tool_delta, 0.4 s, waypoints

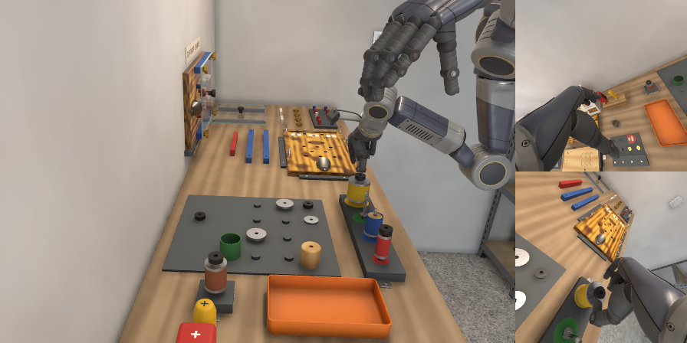R 279 453 1049, 6 100 -4, -3 5 100, 29, tips 16 16 107, 16 78 108, 6 43 75, -10 40 66, -21 39 60. L 193 115 526, 0 100 0, 97 0 24, 96, tips 15 12 123, 21 -106 124, 4 -106 125, -13 -107 122, -28 -104 102. Base. Camera 574, 1 41 91, 100 -4 0

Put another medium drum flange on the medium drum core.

R539486494502495450501t500500500i499500500m500500500r500500500l500500500 L500500500 B500500500
